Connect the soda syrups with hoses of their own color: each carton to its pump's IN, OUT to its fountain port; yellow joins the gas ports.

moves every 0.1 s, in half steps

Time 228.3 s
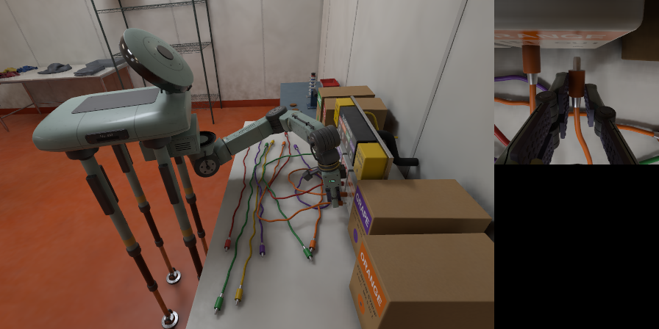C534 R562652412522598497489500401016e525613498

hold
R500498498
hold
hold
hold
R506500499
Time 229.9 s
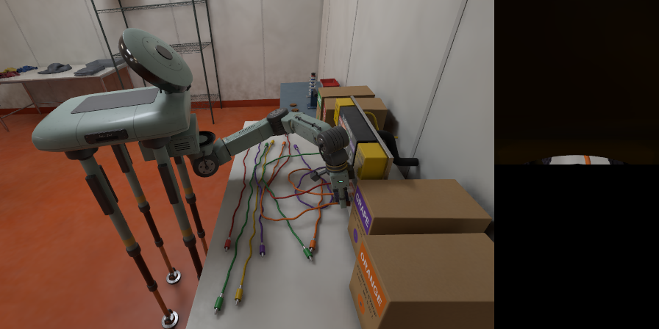C534 R569652411523597498488501401016e526614495

hold
R518500500498498496500
R508498499498498500500e498492498
R500498498500500500500
R496498498500500500500
hold
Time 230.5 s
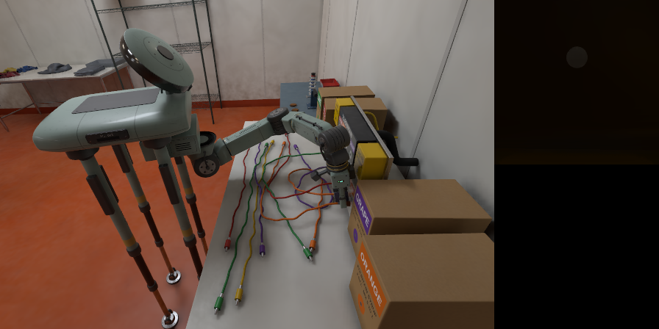C534 R569652411522598498489500401016e526613495

hold
R498498500500500500511
R500498500
hold
R498498500
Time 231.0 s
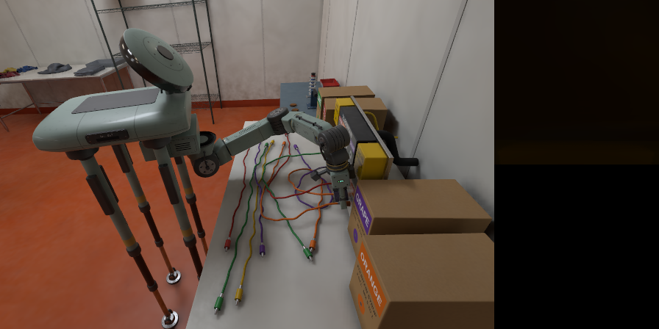C534 R569652411522598498489500401028e526613495

R484486500500506500500
R468470500500512500500
R453466493500524500500
R444474486500534500500
R439486479500540500500e497496506
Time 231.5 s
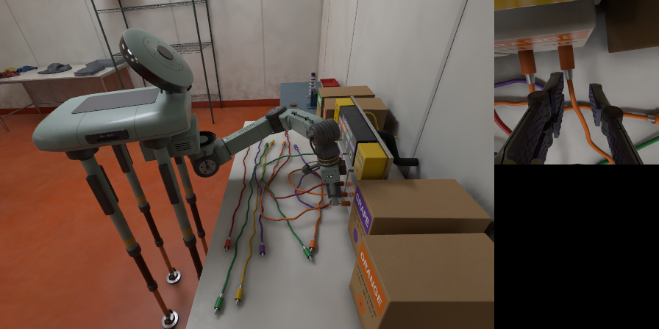C534 R560646410522597494473500404028e524612497

R439492475500538502500
R438496471500540502500
R438502471500540502500
R440504471500540500500
R438502469500540500500e505504487
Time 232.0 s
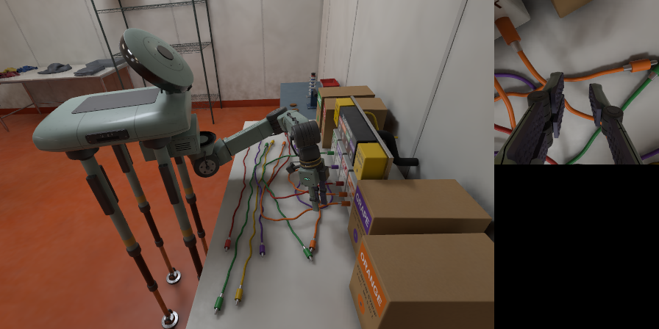C534 R544646403518597487441500419028e525613496

R438502469500540500500
R440502471500540502500
R440504471500540502500
R440502469500540502500
R438502469500540500500
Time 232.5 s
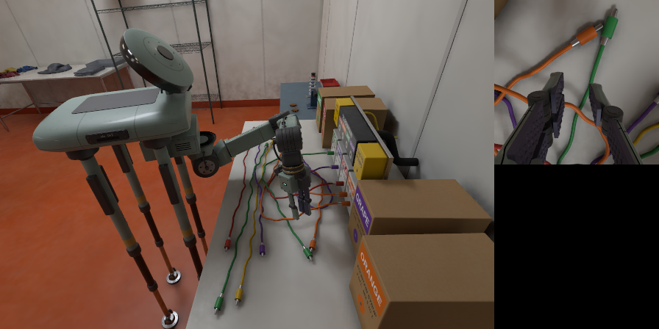C534 R528646395512598482417500445028e527616491

R440502469500540500500e507504473
R440502471500540500500
R440502469500540502500
R440504471500540502500
R442504468500540500500
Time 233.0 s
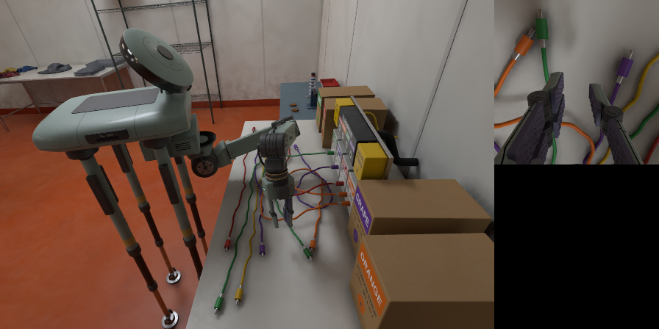C534 R513647387505598479403500478028e529618482

R440506471500540500500
R444508472500536500500e504506463
R453514477500528502500e503506470
R461516480500518502500
R477514489500510500500
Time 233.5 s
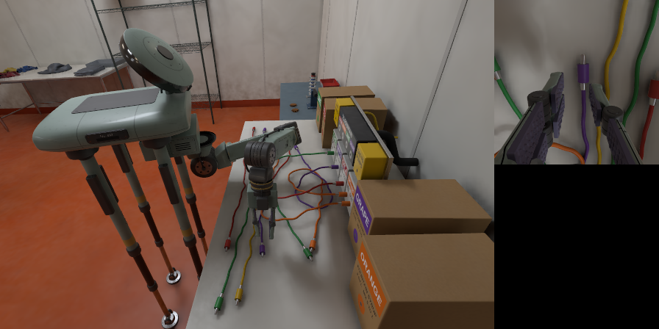C534 R499649380499598479400500506028e530619473

hold
R500500500498500500500
hold
R500502500
R496516500496498500500
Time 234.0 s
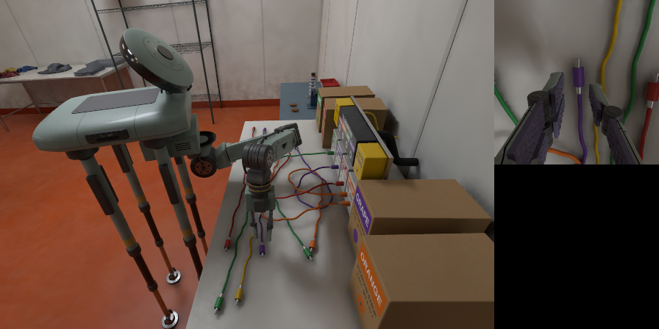C534 R498650380499598478400500507028e530620473

R494534503492494501500
R494550505490492501500
R496554502490492501500
R498546500492496501500
R500534500e502516514
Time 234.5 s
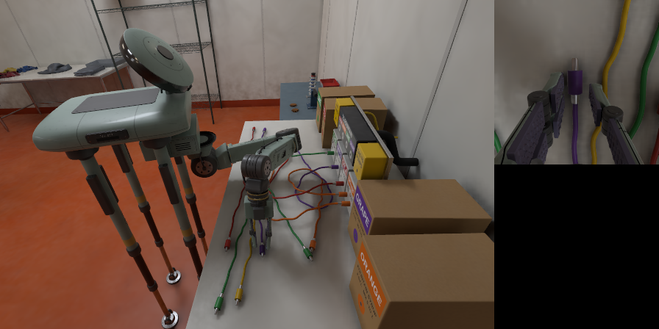C534 R497661380499596471400500502028e532628478

R500518502
hold
hold
R500502500500500500472
hold
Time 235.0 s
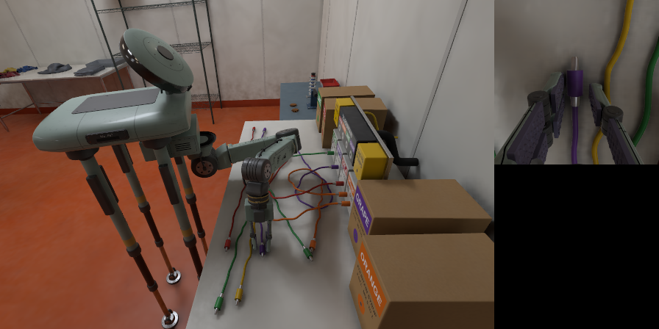C534 R497664380500595470400500502026e532629479

hold
hold
R500500500
hold
hold
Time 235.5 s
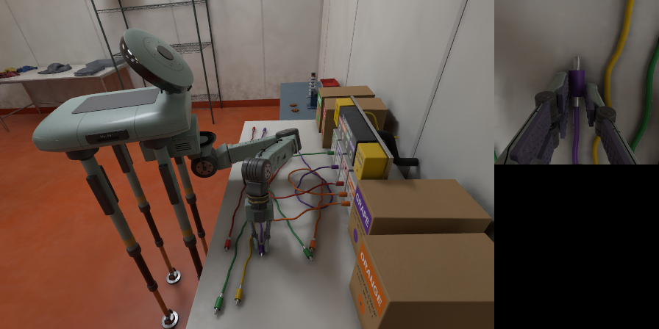C534 R497664380500595470400500502017e532629479

hold
hold
hold
R500496500500498500500
R500476500502494500500
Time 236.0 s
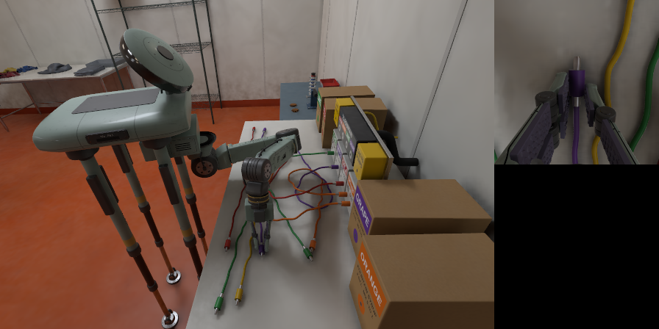C534 R497663380500595470400500501016e532629479

R502452502502488500500
R505434507502476500500
R508428515502466500500
R512424521502462500500e483436510
R517422526502460502500e480436516
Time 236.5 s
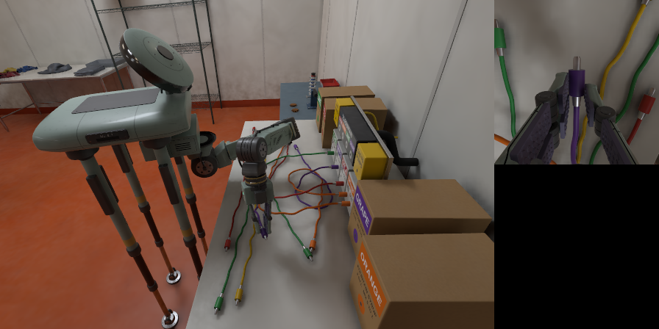C534 R499645384507596473403500476016e529617479

R522424532504460502500
R524422535504460502500
R524420537502460500500
R527418541502460500500
R530416547502460502500e469446530
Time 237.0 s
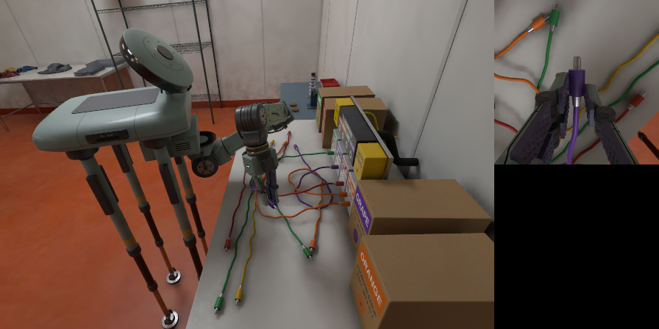C534 R506625394515597479418500443016e523603485

R536420552504460502500e468450534
R546434565504460502500e469464546
R554450580502460502500
R561470592502460502500
R563490595502464502500
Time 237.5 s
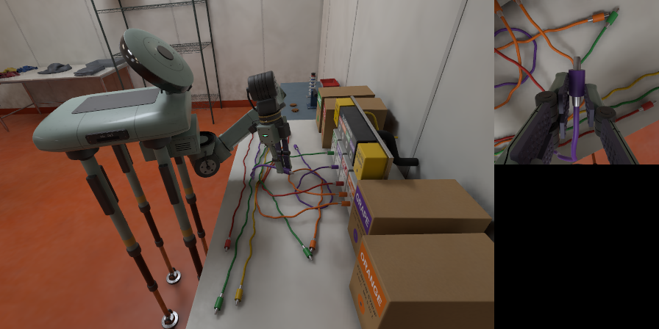C534 R519611413519597486443499418016e516596498

R565508595502466502500
R568520597502468502500
R563534591502470502500e476524575
R561546590502472502500e457512583
R556554586502476502500e457514577
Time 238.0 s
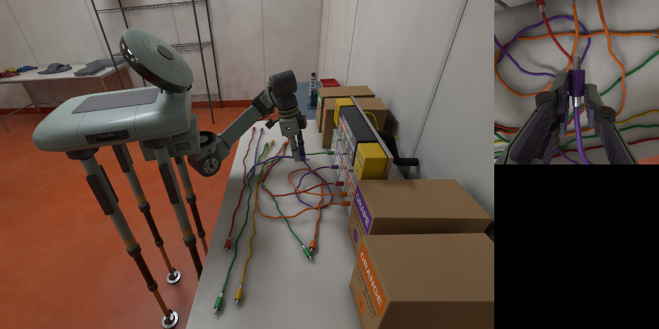C534 R535619437520598492467499406016e510601518

R556558586502478500500
R558562584502480500500e475542561
R558564584500482502500e460524559
R556562582500484502500e456520557
R554558582500488500500e467530548
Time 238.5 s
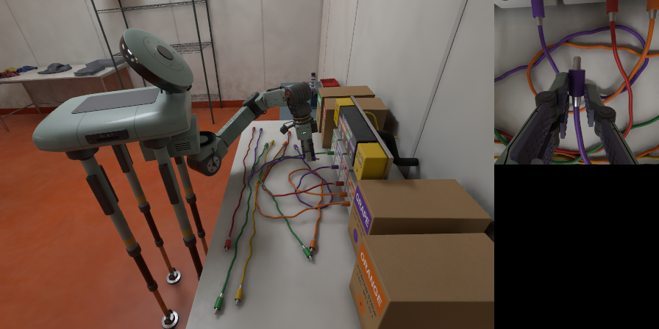C534 R550635458519598496483499401016e501608534

R556560582502490500500
R556560580502492500500
R559558574500494498500
R564552563500496498500
R561540539e506522501
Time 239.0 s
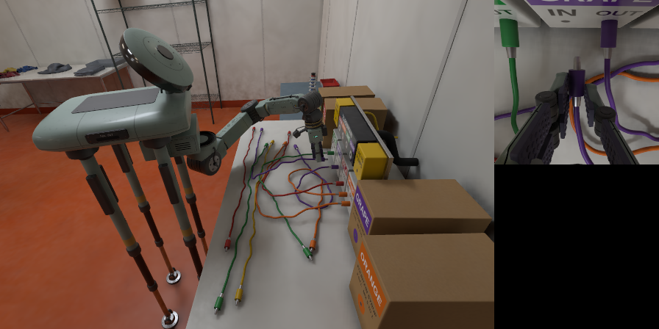C534 R565650477519598497489499401016e497621542

R552526516e515508490
R530512503
R512502499
hold
hold
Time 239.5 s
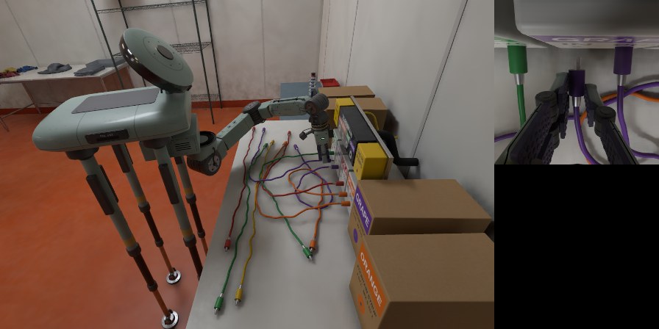C534 R570652478520598498489500401016e499622541

hold
hold
R506500499500500498500
R512500499500500496500
R520500498500500496500
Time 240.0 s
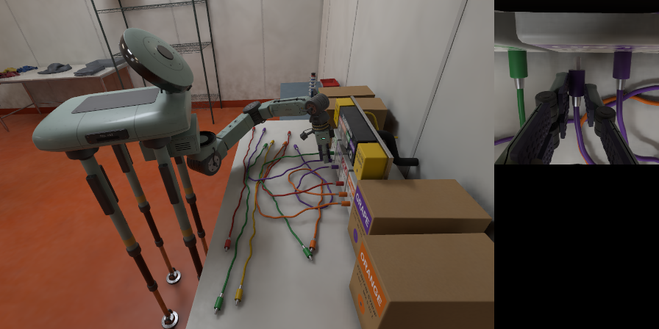C534 R572652478522598498489500401016e499622541

R526500495
R526502495500500496500
R526500495499500494500
R529500493499502492500
R535500492499502488500
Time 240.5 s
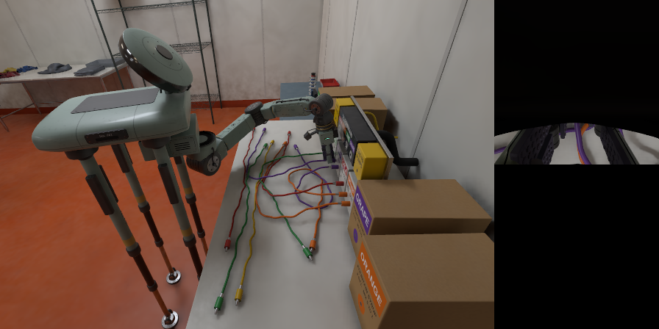C534 R576652478522598498489501401016e502622539

R535502492
R529502493
hold
R527500493497500490500
R518500496497500494500
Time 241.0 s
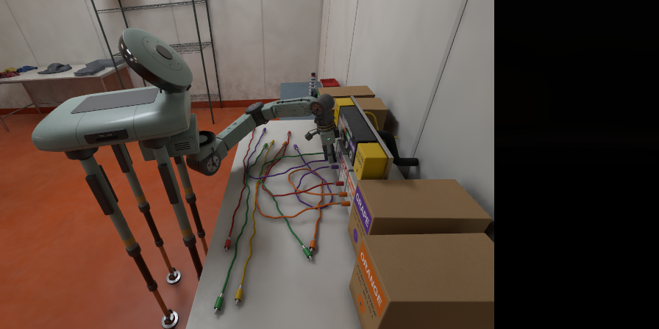C534 R577652478522598499489501401016e503622538

R506498497498500498500e496498502
R500498498e493496505
R496498498498502500500e493494505
Re498502502
hold
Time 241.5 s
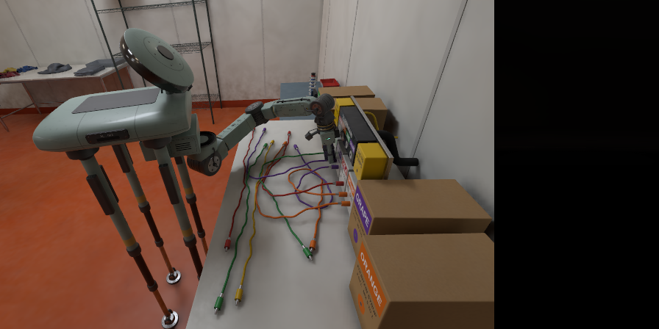C534 R577652478522598498489500401016e502622539

hold
hold
R498498498500500500511
hold
hold
R498496500
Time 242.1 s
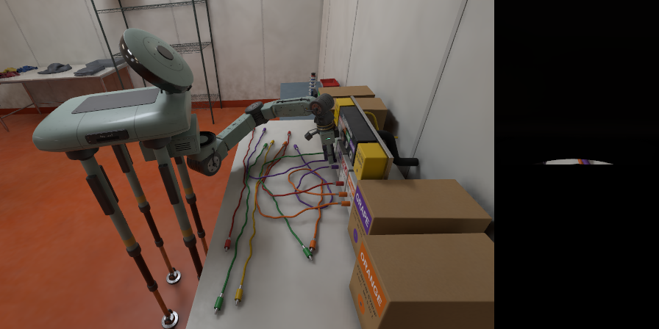C534 R576652477522598498489500401027e502622539

R484482498500504500500
R465468490500508500500
R442464466500518500500e487480506
R429470442500526500500e494482499
R426484420500532502500e507490491
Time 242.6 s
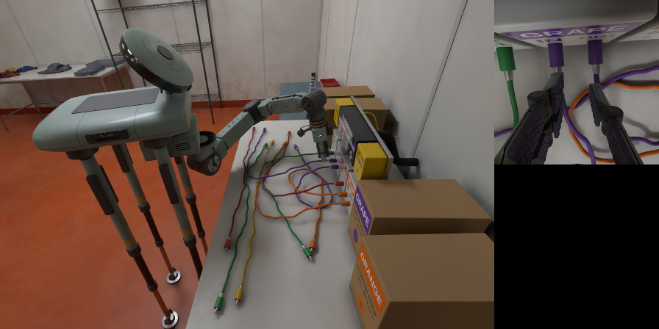C534 R566645471522597496478501402028e500619540

R427496408500534502500e518494482
R428502404500534502500
R431504407500532502500
R429502408498534502500
R429502406498534500500
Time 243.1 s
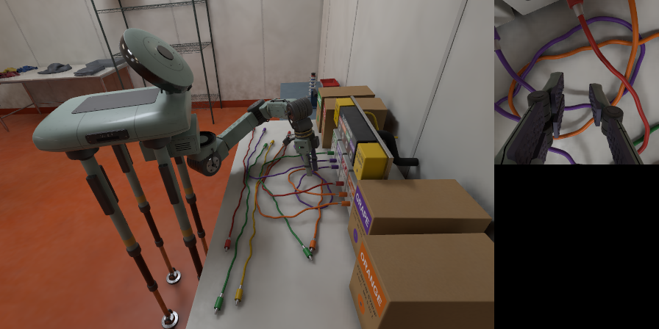C534 R548645447519598490450501413028e506617533

R429502406498534500500e535488454
R431502405500532500500e536482448
R431502405500532502500e539484439
R431502407498534502500e539488433
R431502405498534502500
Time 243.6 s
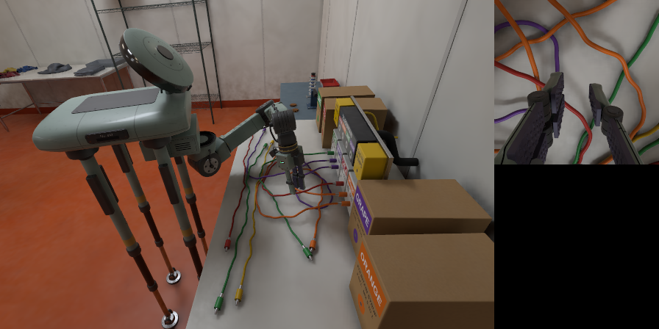C534 R529646423515598485427501432028e516614518

R431500407498534500500
R429502404498534500500
R431502407500532500500
R431502405500532502500e523480407
R431502405498532502500
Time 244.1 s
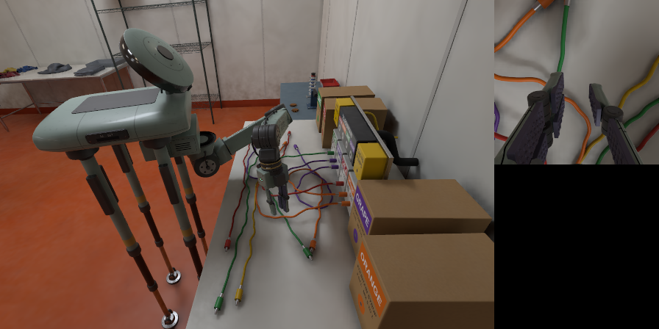C534 R511646399510598481410501456028e524610496

R431502405498534500500
R433502407498534500500
R431500405498534500500
R431502407498532500500
R429500404498534500500e498520379
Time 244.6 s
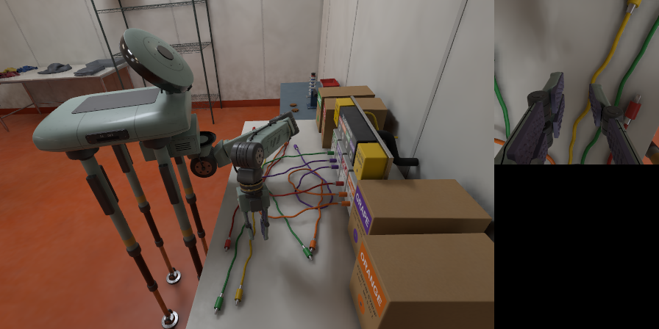C534 R493646374504598479401500484028e526608468

R433502405500532500500e492526380
R430502403500532500500e481518383
R431504407498532500500e470506397
R433506411498532500500e467508405
R440508416498530500500e464508412
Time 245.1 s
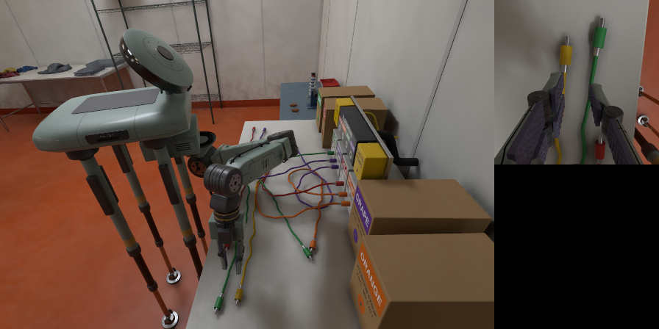C534 R475647350497598479401500513028e520611439

R450514429498522500500e468508429
R466516452498512500500
R483512476498506500500
hold
R502500500
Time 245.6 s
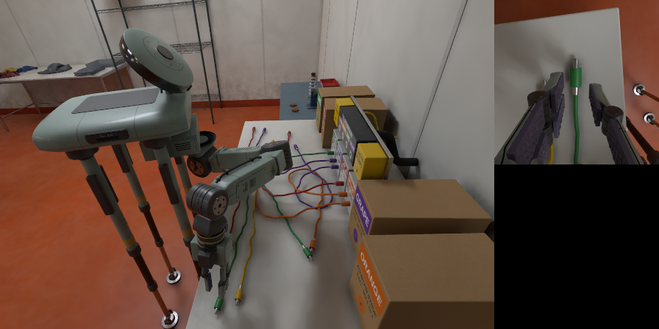C534 R467650339495598479403500525028e515613427

hold
hold
hold
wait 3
R500518502
R498538504
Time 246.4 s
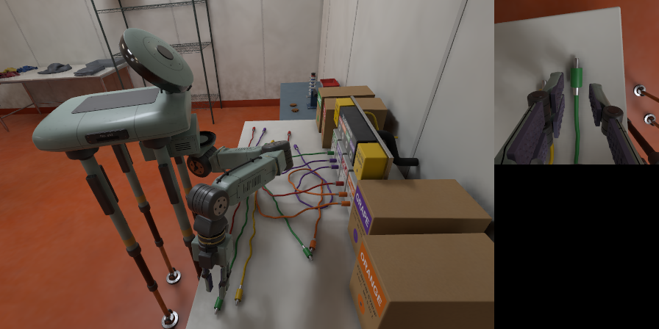C534 R467652340495598479403500525028e515614428

R500554504
R500558502
R500548500e509518505
R500534500
R500516500
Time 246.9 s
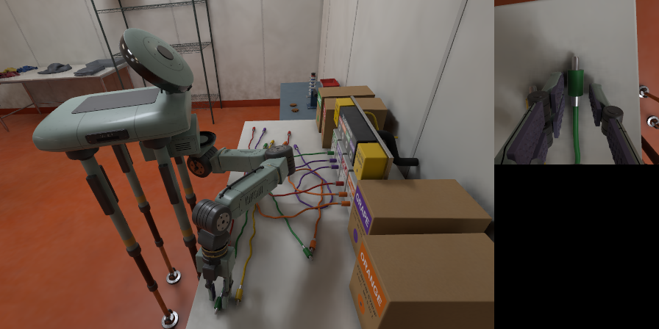C534 R467664340495598479403500525028e518619428

hold
hold
R500502500500502500472
hold
hold
hold
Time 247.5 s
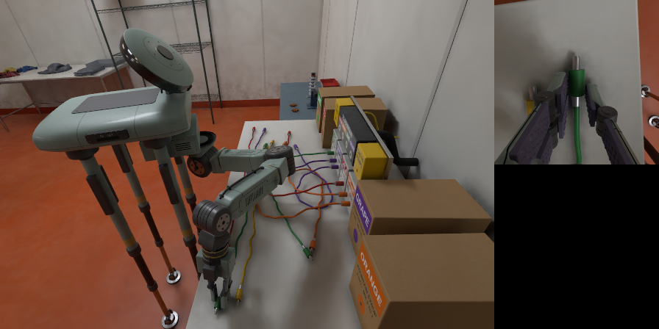C534 R467664340495598479403501526018e518620428

hold
hold
hold
hold
hold
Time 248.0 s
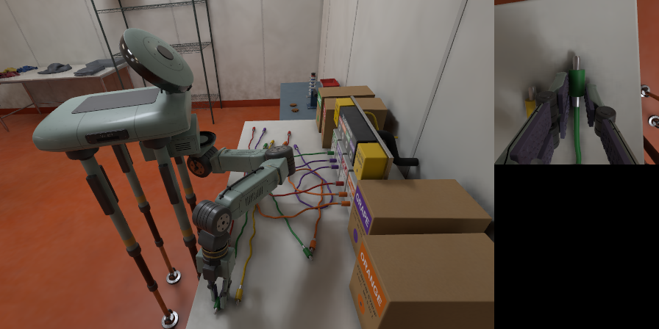C534 R467664340495598479403501526016e518620428

hold
R500496500500498502500
R500474502500494500500
R502448504500488500500
R508426515500476500500
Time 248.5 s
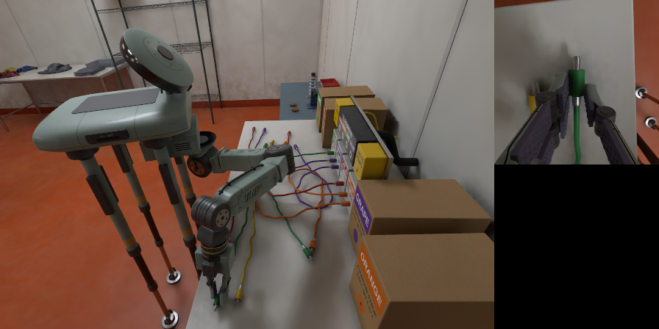C534 R467659340495598479402500522016e517617429

R515418526500466500500e493444525
R525416539500462500500e496440539
R528414551500460500500e499442546
R533418557502460500500e505464542
R535418560502460500500e506476538
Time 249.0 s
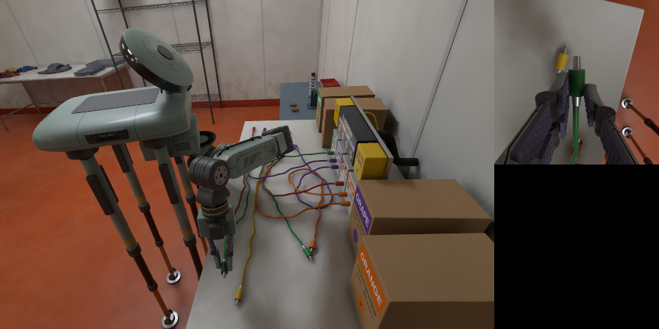C534 R473637351502597478401500489016e517604438

R537416562502460500500e503472542
R540412564502458500500e496458551
R540414566502460500500e492452555
R542416570502460500500
R547428579502462500500
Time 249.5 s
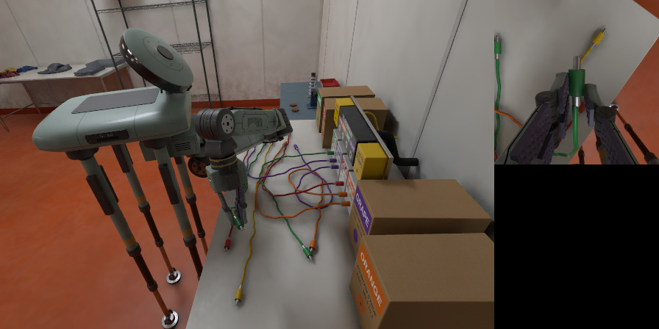C534 R484615368510598480411500454016e517595452

R552446587502464500500
R557466596500464500500
R560484600500466500500
R564494601502466500500e502498606
R564500601502468500500e494498609
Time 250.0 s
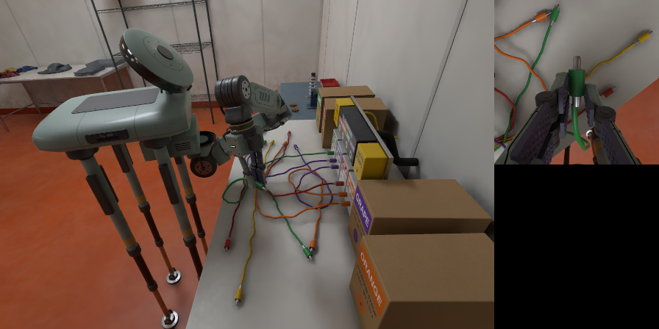C534 R498607392515597484429499429016e518593475

R560500600502472500500
R560502602502472500500
R560508600502474502500
R562514602502474500500e489528594
R562524600502476500500e470516604
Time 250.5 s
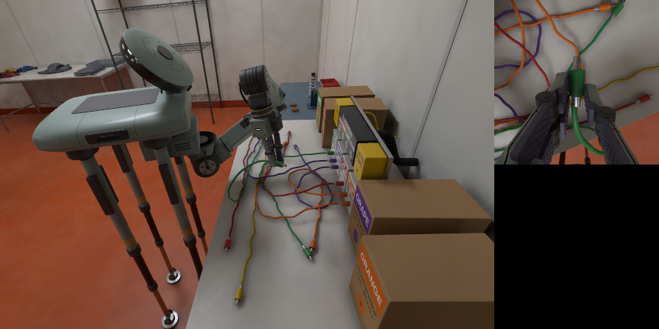C534 R514609418519598488449499414016e517598500

R557532596502476500500e449502613
R557540596502478500500e452514606
R557542596500480500500e452522594
R559544594500480500500e450524586
R555544592500482500500e441516579
